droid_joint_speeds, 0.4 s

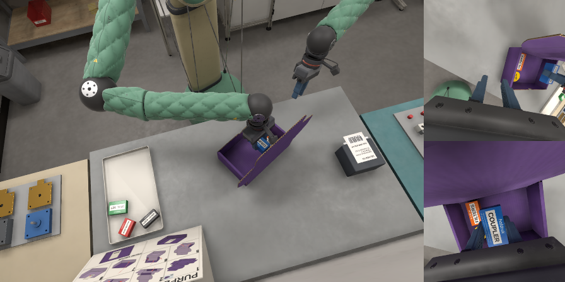R joints 60 47 -74 105 61 -82 46, 777 -225 976, 17 3 -98, 16 -99 0, 40. L joints 72 39 -90 114 65 -63 88, 703 11 1010, 20 -34 -92, 15 -92 37, 30. Torso joints 852. Base. Camera 1020 -512 1802, -39 16 -91, 53 84 -8

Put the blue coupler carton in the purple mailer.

[-0.02, -0.02, -0.01, -0.05, -0.02, 0.03, -0.02, 0.73, 0.00, 0.00, 0.00, 0.00, 0.00, 0.00, 0.00, 0.72, 0.000, 0.000, 0.000, 0.002]
